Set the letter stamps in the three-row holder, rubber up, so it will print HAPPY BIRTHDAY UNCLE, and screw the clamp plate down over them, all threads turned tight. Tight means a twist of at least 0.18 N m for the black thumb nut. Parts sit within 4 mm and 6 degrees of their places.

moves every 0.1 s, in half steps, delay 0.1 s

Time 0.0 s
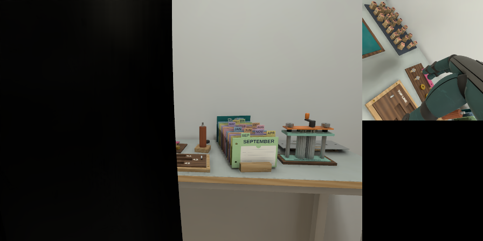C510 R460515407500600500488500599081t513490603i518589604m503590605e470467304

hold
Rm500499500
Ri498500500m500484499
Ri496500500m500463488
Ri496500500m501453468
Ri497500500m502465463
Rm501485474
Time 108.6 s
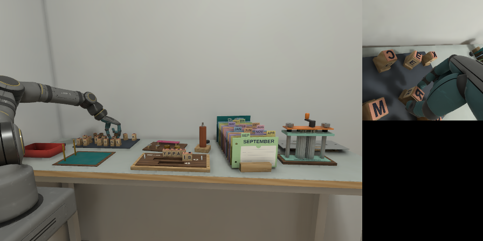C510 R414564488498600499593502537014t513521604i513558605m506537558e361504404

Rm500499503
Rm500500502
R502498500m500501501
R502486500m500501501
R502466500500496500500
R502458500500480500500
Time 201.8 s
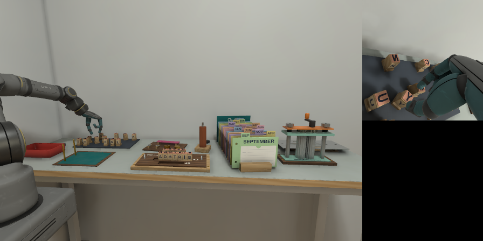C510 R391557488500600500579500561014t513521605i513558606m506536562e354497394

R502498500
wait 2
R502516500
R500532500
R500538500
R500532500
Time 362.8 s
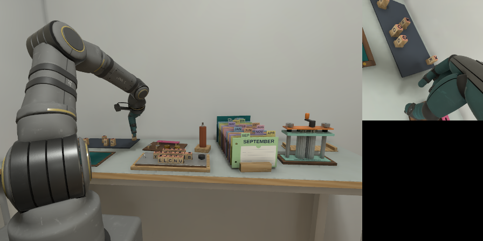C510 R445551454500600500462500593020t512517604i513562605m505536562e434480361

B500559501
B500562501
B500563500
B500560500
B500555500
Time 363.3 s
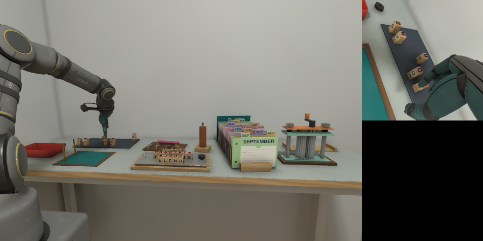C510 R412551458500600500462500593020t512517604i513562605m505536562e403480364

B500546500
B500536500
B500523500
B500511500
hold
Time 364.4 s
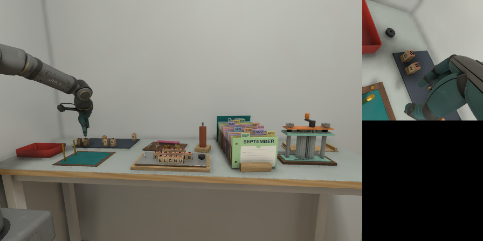C510 R392551460500600500462500593020t512517604i513562605m505536562e380480367

R456500523
R429500539
R414498548
R402498553
R398498555
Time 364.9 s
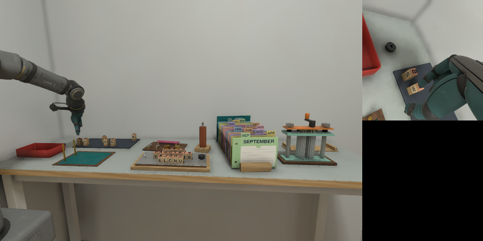C510 R379551467500600500462500593020t512517604i513562605m505536562e376484370

R398500555
R402504553e463560536
R410520548
R421540541
R452554527
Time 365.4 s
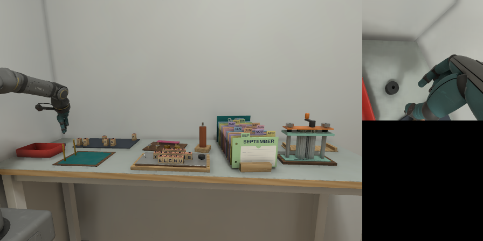C510 R356553479501600499462501593020t512517604i513562605m505536562e368496378

R479556513
R498538502
hold
hold
R502498500
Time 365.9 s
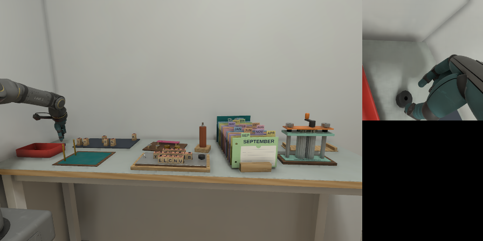C510 R351562482500600500462500593020t512517604i513562605m505536562e366503381

hold
R502502500500502500500
R502516498500512500500
R500532496500522500500
R500538496500518500500
R502534498500510500500
R502520500
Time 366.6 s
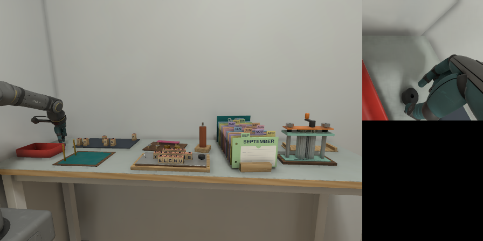C510 R351567481500600500471500596020t512517604i513562605m505536562e363504380

hold
R502502500
hold
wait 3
Rt501505500i500495500
hold
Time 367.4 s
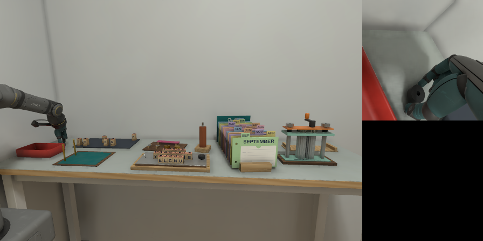C510 R351570482500600500473500596020t512517604i513562605m505536562e363505381

Rt500505500i500495500
Rt500504500i500495500
Rt500504500i500495500
Rt500501499i500498499
Rt501505498i501494498m500500498
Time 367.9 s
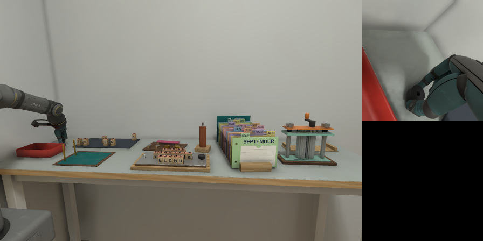C510 R351570482500600500473500596012t513522605i513556606m505536562e363505381

Rt501506498m500500497
Rt500507499
Rm500500497
hold
Rm500500497
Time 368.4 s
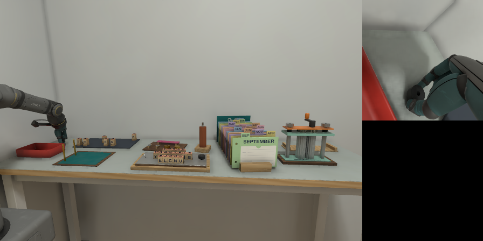C510 R351570482500600500473500596011t513523604i513555605m505536559e363505381

hold
hold
R500470500i500494499m500501498
R502440498
R515410493500498500500
R533404486500496500500e513458481
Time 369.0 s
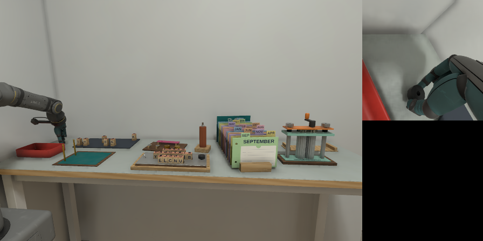C510 R351565482500600500473500596011t513523604i513556605m505537555e363504380

R564426472500494500500e520446473
R591460458500492500500e528438470
R608486449500490502500e540438469
R614498448500490500500
R614500448498490500500
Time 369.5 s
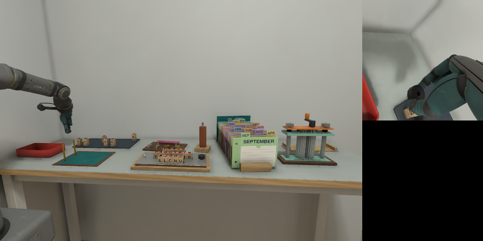C510 R366551475500600500468500595011t513523604i512556605m505537554e369491374

R614500448498490500500
R614500446498488500500
R616500446500488498500
R614500448500488500500e545480489
R616500448500488500500
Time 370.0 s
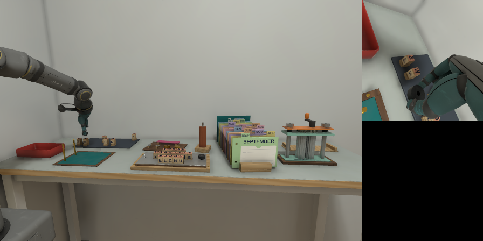C510 R392552462500600500459500591011t513523604i512556605m505537554e381482369

R614500448498488500500
R614500448498488498500
R614498448498488500500
R614498448500488500500
R614500448500490500500e545512513
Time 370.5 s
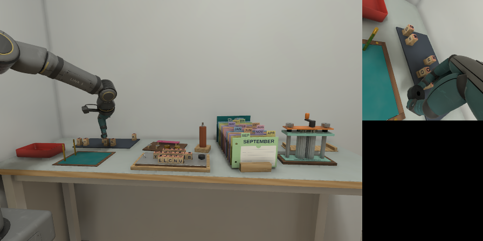C510 R419552450500600500451500587011t513523604i512556605m505537554e392479368

R614500448500490500500e545516517
R614500448498490500500
R614500448498490500500
R614504448500492498500
R608508449500492498500
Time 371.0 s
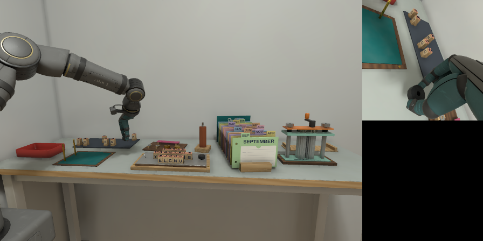C510 R445552438500600500443500582011t513523604i512556605m505537554e404483372

R585524460500494500500
R558536474
R529532488500498500500
hold
hold
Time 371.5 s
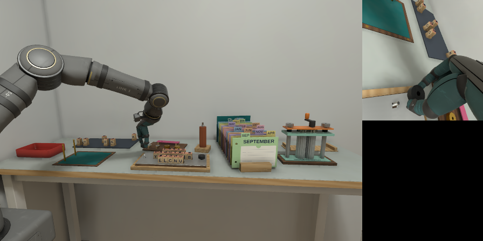C510 R463557430500600500440500580011t513523604i512556605m505537554e415489374

hold
hold
hold
R500502494
R501508488
R501510484500500502500
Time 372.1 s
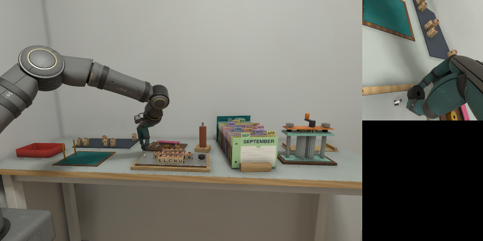C510 R463558429500600500440500580011t513523604i512556605m505537554e415489374

R501512486
R501514492
R500518496e499508508
hold
hold
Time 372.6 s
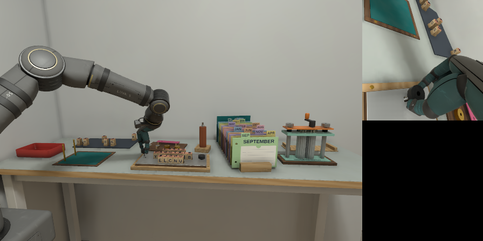C510 R463561427499600500440499580011t513523604i512556605m505537554e416490374

hold
R500500500
R500504500
R500508500
R500510500
R500512500t499505499i501493498
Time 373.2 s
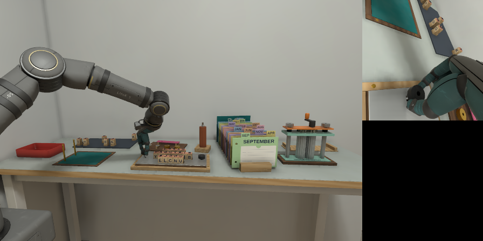C510 R463562427499600500440499580011t513523604i512556605m505537554e416490375

R500512500
R500512500
hold
hold
R502498500
hold
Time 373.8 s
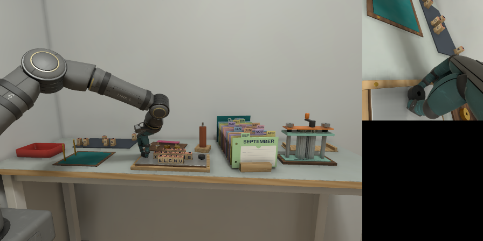C510 R463564427499600501440499580011t512523604i513555605m505537554e416491375

hold
R500500500
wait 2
R502500500500544500500
R502500500498588500500
R500500500498616500500
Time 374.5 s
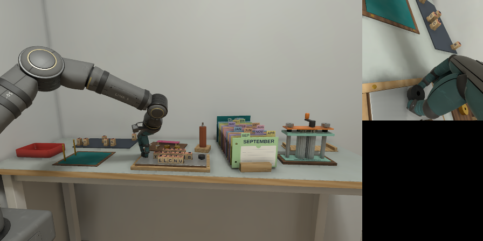C510 R463564427499600500452499588011t512523604i513555605m505537554e415490375

R500500500500620500500e422452468
R502500498500622500500t501506499i501495499
R502500498500616500500
R502498500500578500500
R502498500500536498500
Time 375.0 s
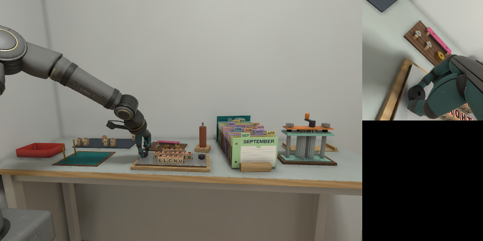C510 R463564427499600500543500590011t511523604i513556605m505537554e398479368

hold
hold
R502500500500500500500t502506499
Rt502504499i500495499
R502502500t500501500i500498500
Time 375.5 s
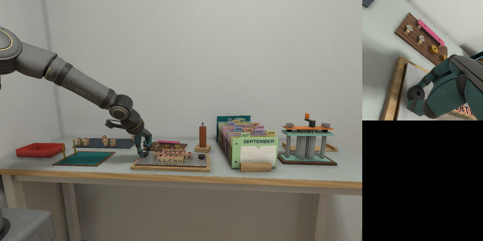C510 R463564427499600500550500586011t512523604i513556605m505537554e394479368

R502502502t499500500i500501500
R507502509t499499500i500502500
R509502517t499498500i500502500
R502502524t500498500i500503500
R494502526t500500499
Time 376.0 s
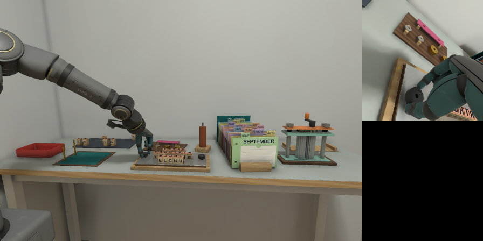C510 R464564429499600500551500586019t511516605i513558605m505537554e395480369

R494502530t500504499
R498502530t502508499
R508502529t503512499
R518502523500500498500t502516499e502520524
R529502514t500518498e509520521
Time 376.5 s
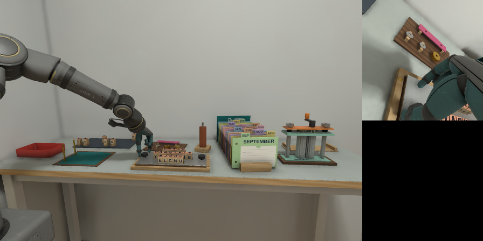C510 R463565434499600500551501586028t514508605i513560605m505537554e394482372

R534500502t496517498
R531500490t493510498
R523500482t493503499
R512500477t497496501m500499502
R502500474t501492502i500501500m500499505
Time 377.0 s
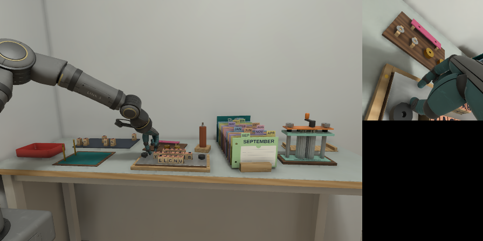C510 R469565433500600500551500586009t511527603i513560605m505537554e397485375

R492498477t502492502m500500505
R481498483t502493501m500500505
R475500490t503493501
R472500498t503493501
R471500510t506494501
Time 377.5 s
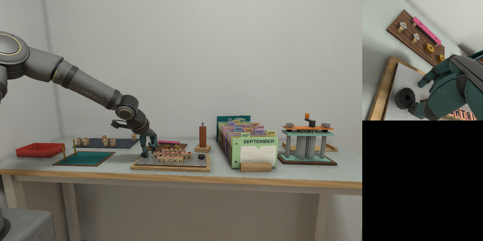C510 R467565429500600500551500586016t508520604i513561605m505536561e396482371

R475500520
R484502529t510500500
R496502532t509504500
R506502528t507509500
R516500523t503511499
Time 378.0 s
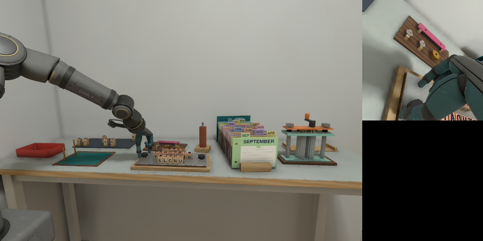C510 R463565433500600500550500586028t516508605i513561605m505536561e394482372

R525498514t499512499
R530498502t498511499
R529498490t496508499
R523500482t495504500
R514502477t493499500
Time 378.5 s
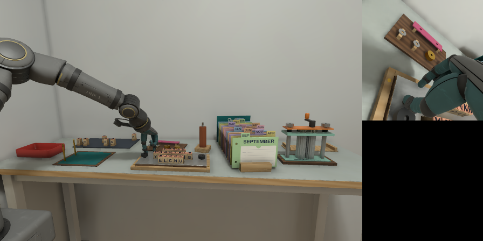C510 R468565434500600500551500586012t520524603i513561605m505536561e396485374

R504502472t491496501
R492500473t491493501e493488489
R483500479t493490502e487488489
R475500490t497489502e485490489
R472502500t500489501
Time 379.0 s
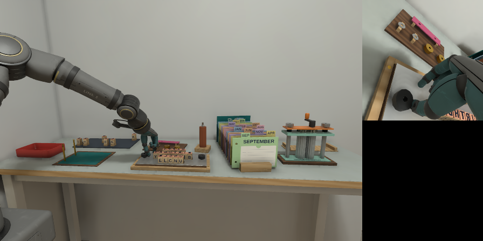C510 R468565429500600500551500586012t508524604i513561605m505536561e396482372

R473502510t503491501
R477500518t506493501
R486500527t509498501
R494500530t510503501
R506502528t510507500
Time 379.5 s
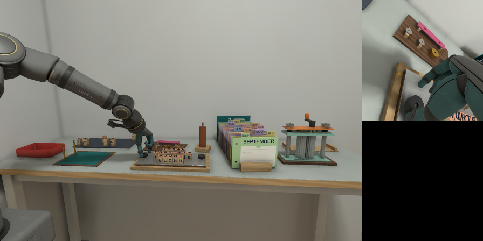C510 R464565432500600500550500586030t508507605i513561605m505536561e394482371

R516502525t508513500
R527500516t503516499
R530500504t499516499
R529498490t497513498
R525500482t495507499
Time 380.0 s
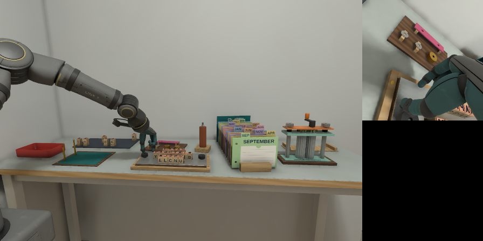C510 R467565435500600500551500586015t521521604i513561605m505536561e395485375

R514500475t493501500
R504500472t492497501
R492500475t491494501
R483500479t493491501
R477502488t496489502
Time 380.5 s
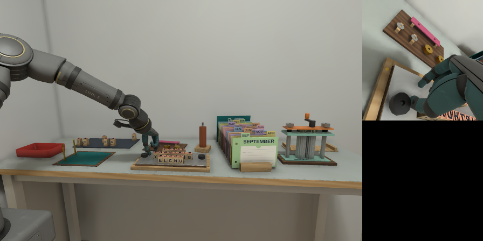C510 R469565430500600500551500586008t511528602i513561605m505536561e397483372

R472502494t499488502
R474500492t502489502
R477500488t505491501
R485500489t507495501
Rt505501500
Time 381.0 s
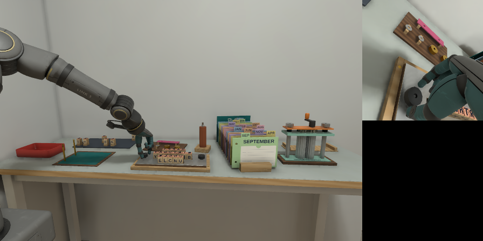C510 R464565427500600500551500586022t509514604i513561605m505536561e395480369

Rt502504500
Rm500500501
hold
R502500502
R505500510t500501500
R507500517
